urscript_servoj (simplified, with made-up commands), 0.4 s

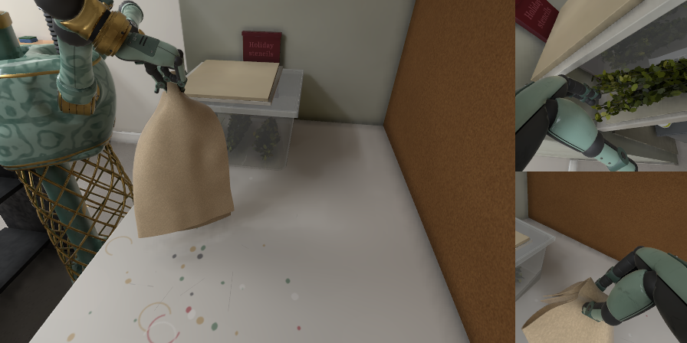R joints 163 28 -93 50 67 -94 -41, 279 -505 300, 29 34 -89, 84 -54 7, 5, tips 12 23 104, 15 44 106, 5 38 53. L joints 128 2 90 107 91 90 -75, 325 -55 147, 0 0 -100, -100 0 0, 81, tips 13 10 103, 18 -89 104, 3 -89 105. Torso joints 552. Camera 204 -1045 482, 32 76 -57, 92 -39 1
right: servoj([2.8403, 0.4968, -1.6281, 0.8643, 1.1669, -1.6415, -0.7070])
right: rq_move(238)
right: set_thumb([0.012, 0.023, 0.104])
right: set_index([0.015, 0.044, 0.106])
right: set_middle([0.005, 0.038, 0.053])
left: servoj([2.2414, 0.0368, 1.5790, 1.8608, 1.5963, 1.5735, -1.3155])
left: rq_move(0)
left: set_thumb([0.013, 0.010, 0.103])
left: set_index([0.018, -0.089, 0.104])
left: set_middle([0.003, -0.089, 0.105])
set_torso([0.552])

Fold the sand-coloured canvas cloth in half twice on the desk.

right: servoj([2.8535, 0.4327, -1.6145, 0.8783, 1.2315, -1.7644, -0.5007])
right: rq_move(254)
right: set_thumb([0.013, 0.031, 0.102])
right: set_index([0.016, 0.034, 0.102])
left: servoj([2.2421, 0.0344, 1.5795, 1.8584, 1.5968, 1.5740, -1.3157])
